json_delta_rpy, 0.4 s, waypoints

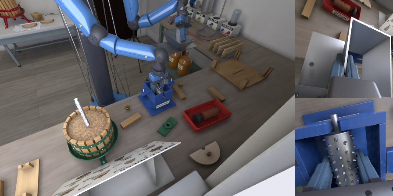R 530 66 99, 0 0 -100, -20 -98 0, 46. L 452 344 286, 59 -40 -70, -20 -91 35, 7. Base. Camera 965 -404 718, -50 46 -74, 66 75 2

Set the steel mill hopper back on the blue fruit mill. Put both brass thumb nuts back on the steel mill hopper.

{"right": {"position": {"x": -0.3, "y": 0.2, "z": -7.9}, "grip": 0.38}, "left": {"position": {"x": -1.0, "y": -0.1, "z": 1.4}, "rotation": {"roll": -0.3, "pitch": 0.0, "yaw": 0.0}, "grip": 0.00}, "base": {"forward": 0.0, "left": 0.2, "turn_left": 0.0}}
